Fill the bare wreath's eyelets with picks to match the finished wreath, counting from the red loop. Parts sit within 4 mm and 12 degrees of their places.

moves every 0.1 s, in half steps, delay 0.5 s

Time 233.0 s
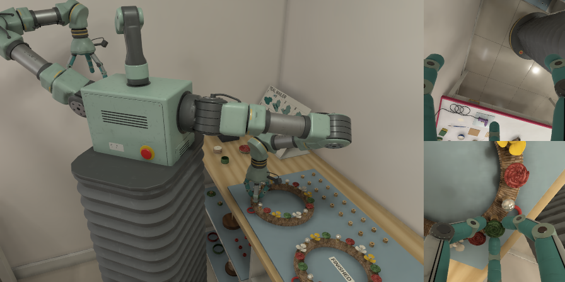C528 R543692487500600500405500470027t500478646i519510647m481511646e589599446 L373585550500600500594500466142t500582647i571459647m429459647e323535501

R499510498t500505498i495497498m504496498
Rt500502499i498499499m501499499
Rt500499500i501500500m499500500
Rt500498500i502501500m498501500
Rt500497500i503502500m497502500
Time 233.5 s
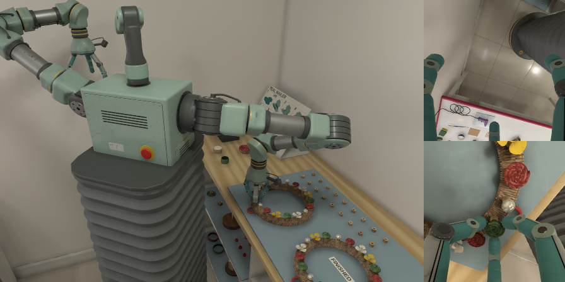C528 R543693487500600500405500470027t500478646i519510647m481511646e589600447 L373585550500600500594500466142t500582647i571459647m429459647e323535501

Rt500497500
Ri502501500m499501500
R501498497
R501496497i501501500
R501486497
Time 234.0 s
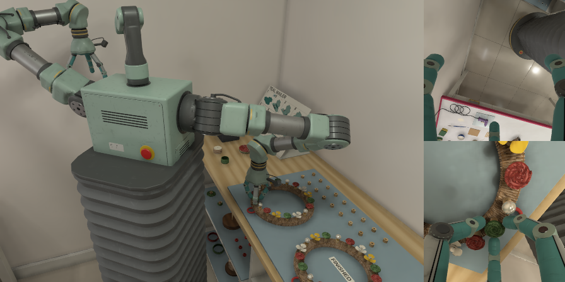C528 R543694487500600500405500470031t500476647i520511647m479512646e589600447 L373585550500600500594500466142t500582647i571459647m429459647e323535501

R499472498m499500500
R501452497
R505436497t500496500i504502500m496502500
R522420494t500487500i511506500m489506500
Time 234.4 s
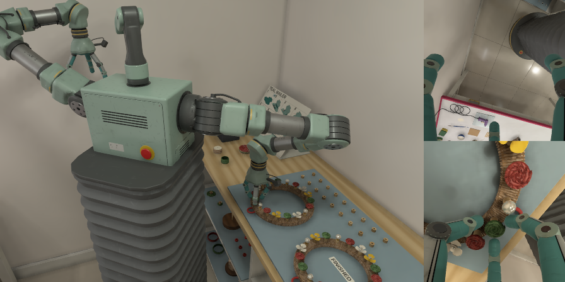C528 R543694487500600500405500470036t500474647i522512647m478513646e589600447 L373585550500600500594500466142t500582647i571459647m429459647e323535501

R540412492t500480500i518510500m483510500
R562412486t500475500i522513500m478513500
R577416484t500473500i524514500m476514500
R589426481t500474500i525514500m475515500
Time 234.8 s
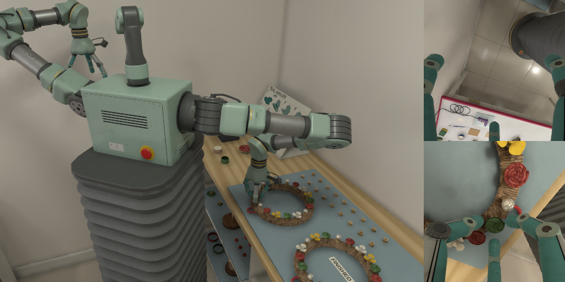C528 R543689487500600500405500470037t500474647i523513647m477513646e590597444 L373585550500600500594500466142t500582647i571459647m429459647e323535501

R595432480t500472499i525514499m475515500
R600440479t500483500i518511499m482511499
R602444480i510506499m490506499
R595454483t500495500
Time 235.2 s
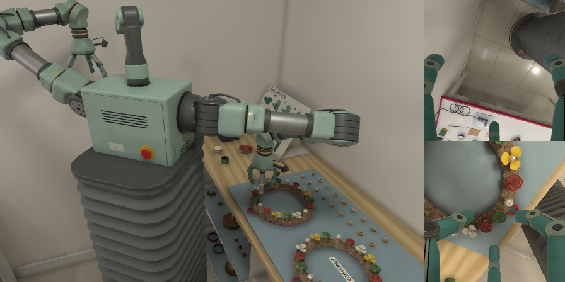C528 R549676486500600500405500470072t500455647i538522647m462521647e589592435 L373585550500600500594500466142t500582647i571459647m429459647e323535501

R580462485
R557472486t500498499
R539480491
R520490495t500501500
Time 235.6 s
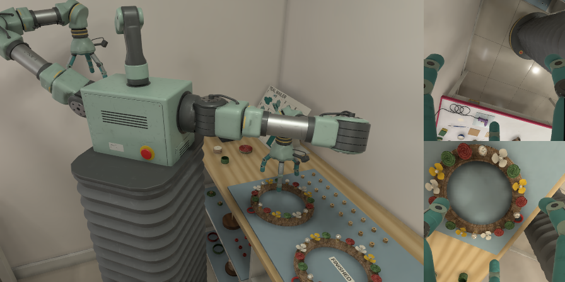C528 R565664483500600500405500470140t500422647i568539647m432539647e586588418 L373585550500600500594500466142t500582647i571459647m429459647e323535501

hold
R501498497
hold
hold
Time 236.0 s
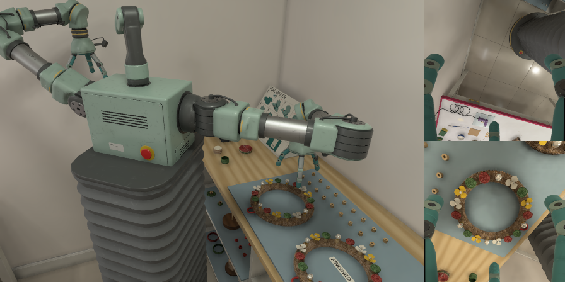C528 R580657480500600500405500470142t500417647i571541647m429541646e584587411 L373585550500600500594500466142t500582647i571459647m429459647e323535501

hold
hold
hold
hold
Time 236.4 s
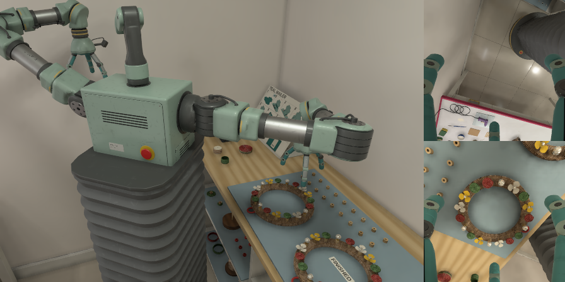C528 R583656480500600500405500470142t500418647i571541647m429541646e583587410 L373585550500600500594500466142t500582647i571459647m429459647e323535501

hold
hold
hold
hold
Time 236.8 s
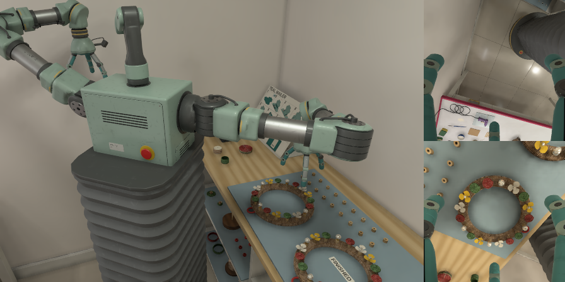C528 R583656480500600500405500470142t500418647i571541647m429541646e583587410 L373585550500600500594500466142t500582647i571459647m429459647e323535501

hold
hold
hold
hold
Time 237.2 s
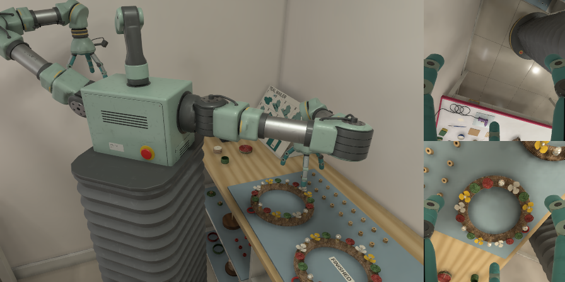C528 R583656480500600500405500470142t500418647i571541647m429541646e583587410 L373585550500600500594500466142t500582647i571459647m429459647e323535501

done
